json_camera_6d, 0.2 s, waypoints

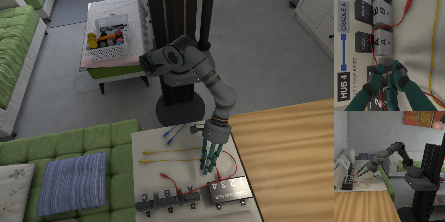R 158 236 712, -18 95 26, -67 -31 67, 25. Base. Camera 1582, -9 -50 -86
{"arm": {"position": [0.158, 0.236, 0.712], "rotation": [-0.721, 0.056, -0.691, -0.669, -0.314, 0.674], "gripper": 0.025}, "base": [0.000, 0.000, 0.000]}

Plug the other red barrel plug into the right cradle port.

{"arm": {"position": [0.135, 0.239, 0.711], "rotation": [-0.789, -0.095, -0.606, -0.511, -0.445, 0.735], "gripper": 0.025}, "base": [0.000, 0.000, 0.000]}
